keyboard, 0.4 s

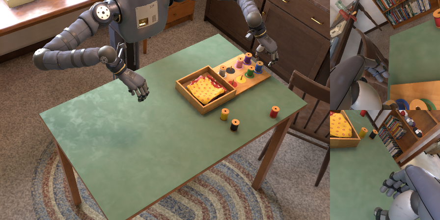R -64 1138 1079, 8 100 -3, 94 -9 -34, 29, tips 15 25 124, 21 69 125, 4 69 125, -13 70 121, -27 72 110. L 544 1197 1386, 0 100 0, -88 0 48, 52, tips 15 -13 124, 24 -80 125, 6 -80 126, -10 -40 66, -21 -39 60. Base. Camera 1310, 3 75 66, 100 -4 0

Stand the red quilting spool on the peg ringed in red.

R> x1 L> d6 r13 s58 e1 x1
